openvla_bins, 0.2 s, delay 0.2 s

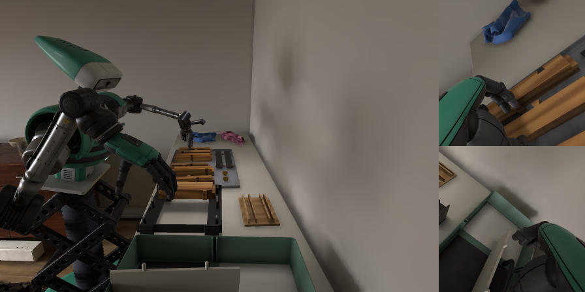R -164 97 584, -1 95 30, 100 0 3, 96, tips 15 -12 123, 21 106 124, 4 106 125, -13 107 122, -28 104 102. L -181 0 1625, 0 95 31, 3 31 -95, 41, tips 15 -19 125, 24 -75 125, 6 -75 126, -10 -40 66, -22 -39 60. Base. Camera 566, 0 -95 -30

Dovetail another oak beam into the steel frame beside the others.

128 128 128 128 128 128 255 128 128 128 128 128 128 128 128 128 128 128 128 128 128 128 130 139 132 128 128 128 110 128 128 128 128 128 128 128 128 128 128 128 128 128 128 128 128 128 128
